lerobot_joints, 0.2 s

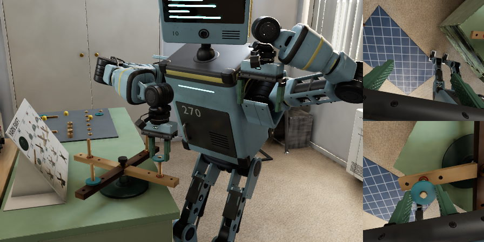R joints 125 3 -98 90 -77 83 73, 433 64 159, 1 0 -100, 21 -98 0, 43. L joints 166 71 -101 119 -54 115 -126, 320 351 368, 0 -1 -100, 0 -100 1, 110. Torso joints 441. Base. Camera 1241 805 643, -74 -59 -31, -63 78 1
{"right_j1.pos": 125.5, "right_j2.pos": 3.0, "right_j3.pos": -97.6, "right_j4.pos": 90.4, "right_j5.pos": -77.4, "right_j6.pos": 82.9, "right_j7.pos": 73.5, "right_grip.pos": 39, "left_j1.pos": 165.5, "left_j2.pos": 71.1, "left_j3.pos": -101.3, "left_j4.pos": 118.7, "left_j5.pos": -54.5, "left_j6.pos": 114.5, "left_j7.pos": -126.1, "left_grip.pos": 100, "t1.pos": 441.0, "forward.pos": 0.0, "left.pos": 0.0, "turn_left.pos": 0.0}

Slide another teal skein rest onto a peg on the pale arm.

{"right_j1.pos": 125.2, "right_j2.pos": 3.0, "right_j3.pos": -98.0, "right_j4.pos": 90.5, "right_j5.pos": -77.8, "right_j6.pos": 82.6, "right_j7.pos": 73.6, "right_grip.pos": 31, "left_j1.pos": 165.5, "left_j2.pos": 71.1, "left_j3.pos": -101.3, "left_j4.pos": 118.7, "left_j5.pos": -54.5, "left_j6.pos": 114.5, "left_j7.pos": -126.1, "left_grip.pos": 100, "t1.pos": 441.0, "forward.pos": 0.0, "left.pos": 0.0, "turn_left.pos": 0.0}
